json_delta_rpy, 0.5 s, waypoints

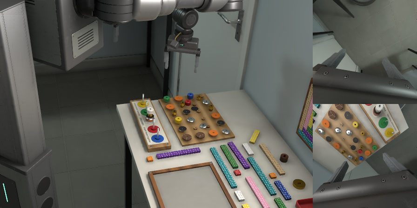R 524 -256 194, 0 0 -100, -28 96 0, 103. L 633 173 170, 0 0 -100, 0 100 0, 110. Camera -801 -832 1010, 73 37 -57, 48 -88 3

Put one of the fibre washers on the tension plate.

{"right": {"position": {"x": 18.0, "y": -21.4, "z": -4.0}, "rotation": {"roll": 0.2, "pitch": 0.0, "yaw": 62.0}, "grip": 0.39}, "left": {"position": {"x": -0.1, "y": 0.1, "z": 0.0}, "rotation": {"roll": 0.0, "pitch": 0.0, "yaw": 0.1}}}
